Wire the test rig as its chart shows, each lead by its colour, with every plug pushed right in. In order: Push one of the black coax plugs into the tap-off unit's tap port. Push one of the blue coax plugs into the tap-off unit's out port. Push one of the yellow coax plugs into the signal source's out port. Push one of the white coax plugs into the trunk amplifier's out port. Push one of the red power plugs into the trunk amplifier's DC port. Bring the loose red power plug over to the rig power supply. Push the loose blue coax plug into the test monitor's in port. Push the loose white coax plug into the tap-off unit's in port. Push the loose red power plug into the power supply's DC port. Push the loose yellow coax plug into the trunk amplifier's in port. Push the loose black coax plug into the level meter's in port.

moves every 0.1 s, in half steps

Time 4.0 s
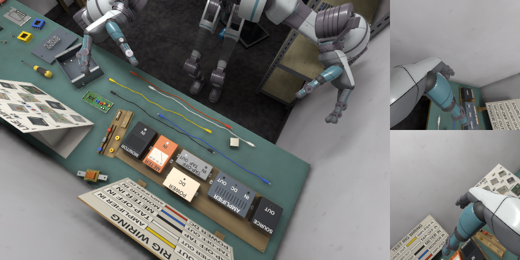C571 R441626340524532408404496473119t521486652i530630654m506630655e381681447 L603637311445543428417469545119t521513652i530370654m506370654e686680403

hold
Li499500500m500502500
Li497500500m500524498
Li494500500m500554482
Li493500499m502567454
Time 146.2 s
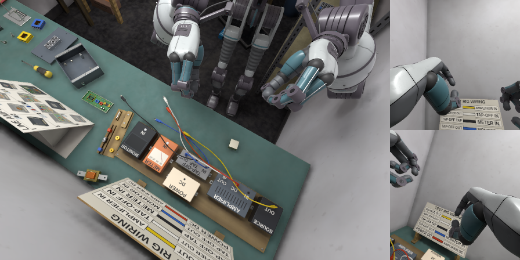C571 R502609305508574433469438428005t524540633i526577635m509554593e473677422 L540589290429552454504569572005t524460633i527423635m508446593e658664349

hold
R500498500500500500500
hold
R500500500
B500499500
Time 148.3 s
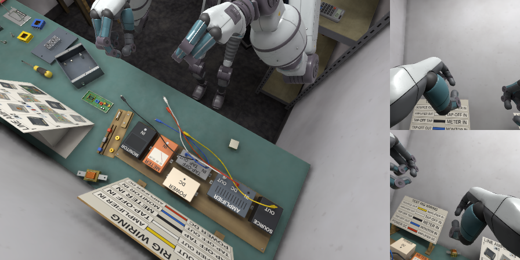C571 R455608333505573432464438430005t524540633i526577635m509554593e433677451 L492589315426552458508569571005t524460633i527423635m508446593e614664367

B497483497
B498488498
hold
hold
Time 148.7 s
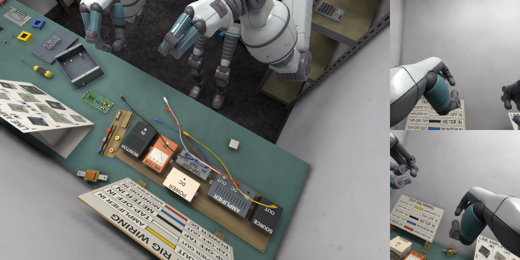C571 R450608337504573432463438431005t524540633i526577635m509554593e429677454 L487589319426552458509569571005t524460633i527423635m508446593e609664369

hold
hold
hold
hold
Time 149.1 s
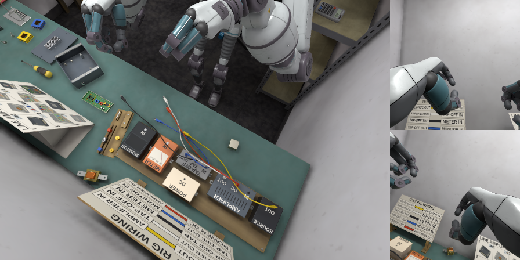C571 R450608336504573432464438431005t524540633i526577635m509554593e429677454 L487589318426552458509569572005t524460633i527423635m508446593e609664369

hold
hold
hold
L496512500501502498500
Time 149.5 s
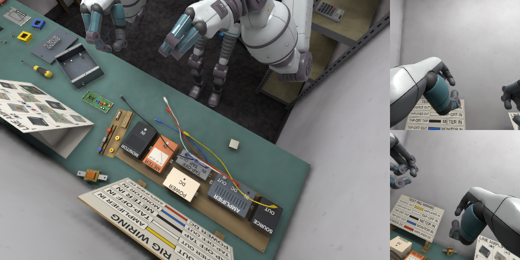C571 R450608336504573432463438431005t524540633i526577635m509554593e429677454 L487589318426552458509569572005t524460633i527423635m508446593e609664369

L487524502503506495500
L476546503506510489500
L466562505508516486500
L457584504510520481500
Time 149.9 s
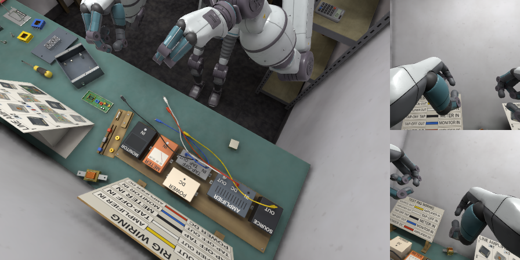C571 R450608336504573432463438431005t524540633i526577635m509554593e429677454 L483598319427558465518566573005t524460633i527423635m508446593e610664370

L453594507510522478500e521484491
L455602508512522477500
L459604510514524478500
L464606513513524480500
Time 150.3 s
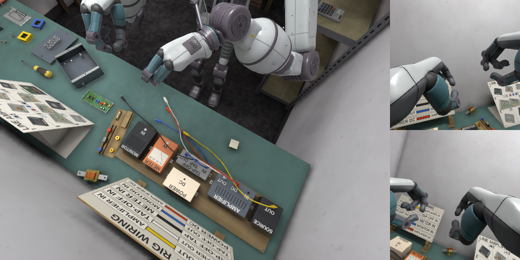C571 R450608336504573432463438431005t524540633i526577635m509554593e429677454 L474619321433572481539556573005t524460633i527423635m508446593e614662368

L470608514513524480500
L475612516515524481500
L481610515517522482500e518488496
L487612516517520484500e518490496
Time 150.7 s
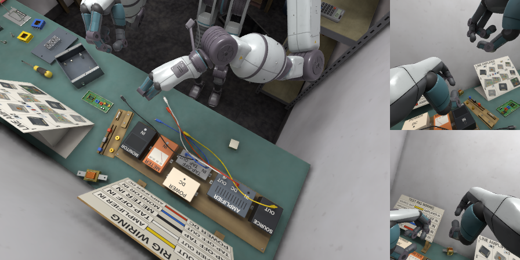C571 R450608336504573432463438431005t524540633i526577635m509554593e429677454 L469641325441581499557542570005t524460633i527423635m508446593e617660368

L493612517517520484500e516492500
L500614518517520484500
L505610516516518486500
L510614515518516487500
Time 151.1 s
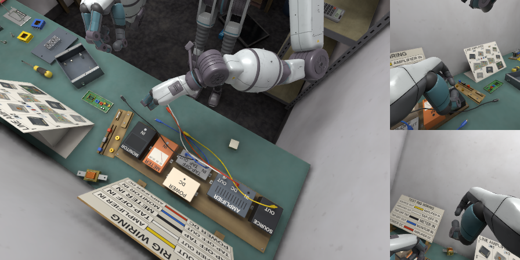C571 R450608336504573432463438431005t524540633i526577635m509554593e429677454 L468664330451586516570528566005t524460633i527423635m508446593e620659368

L515614515520516488500
L521606511520514488500
L527604512519510490500
L531598510518508492500
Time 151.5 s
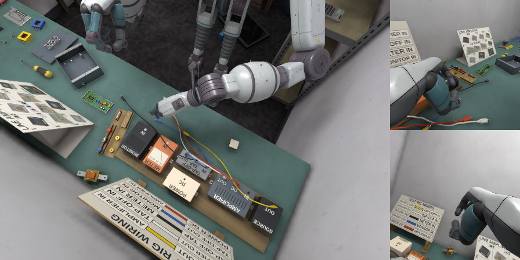C571 R450608336504573432463438431005t524540633i526577635m509554593e429677454 L473687333460586532578513561005t524460633i527423635m508446593e622661370

L534594509518506492500
L531582505515506492500
L528570503512504495500
L520550501508502498500
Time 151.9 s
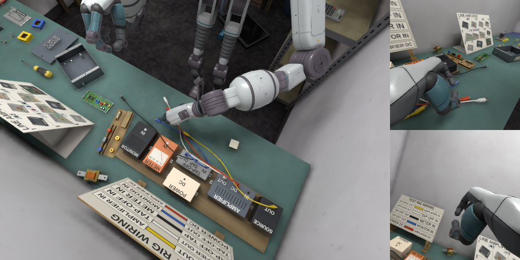C571 R450608336504573432463438431005t524540633i526577635m509554593e429677454 L479704335466584543581503559005t524460633i527423635m508446593e624663373

L515534501506500497500
L506514501
L502504501
hold
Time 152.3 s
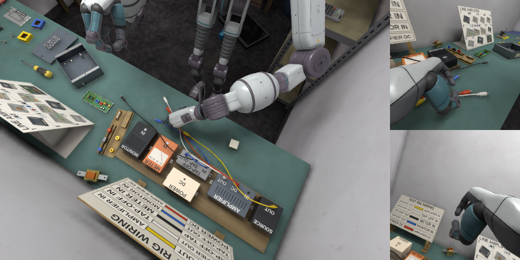C571 R450608336504573432463438431005t524540633i526577635m509554593e429677454 L481708336467583546581500559005t524460633i527423635m508446593e624663374

hold
L494504506500502500500
L490508515
L483516527500504500500
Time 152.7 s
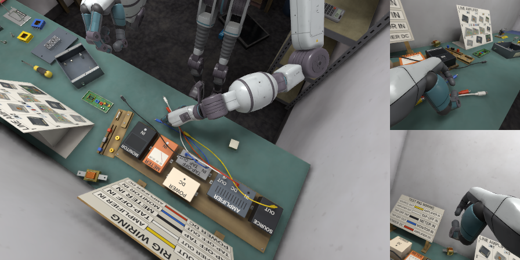C571 R450608336504573432463438431005t524540633i526577635m509554593e429677454 L480709338468583546581500558005t524460633i527423635m508446593e624664374

L478522533e489510503
L480524530
L484524521498502499500
L492518511
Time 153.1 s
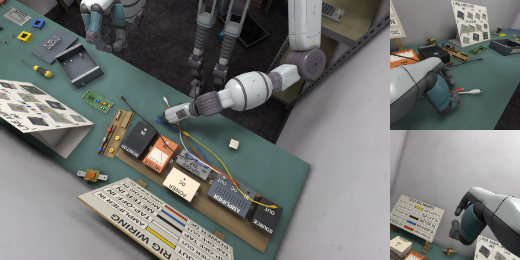C571 R450608336504573432463438431005t524540633i526577635m509554593e429677454 L476714343469583546583500556005t524460633i527423635m508446593e622666375

L495514504
L495506497
L491504495
L487502491
